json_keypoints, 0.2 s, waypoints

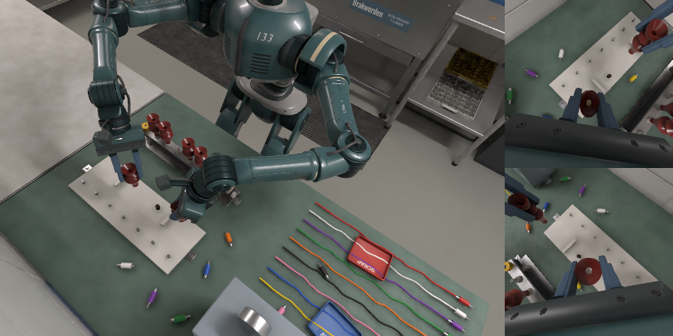R 598 11 153, 28 42 -86, 84 -54 1, 36. L 593 172 152, 28 -41 -87, -83 -56 -1, 26. Base. Camera 780 478 834, -49 -29 -82, -61 78 9
{"right": {"points": [564.3, -39.4, 256.8, 574.2, 26.1, 152.9, 621.2, -4.1, 153.3]}, "left": {"points": [558.4, 221.5, 256.4, 573.4, 159.3, 152.4, 611.7, 185.2, 152.6]}, "base": [0.0, 0.0, 0.000]}

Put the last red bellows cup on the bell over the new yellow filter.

{"right": {"points": [518.0, -46.0, 265.0, 539.5, 10.6, 160.8, 556.7, 0.4, 160.8]}, "left": {"points": [512.8, 210.8, 265.1, 535.6, 154.3, 161.2, 553.3, 165.4, 161.1]}, "base": [-0.1, 0.1, 0.000]}
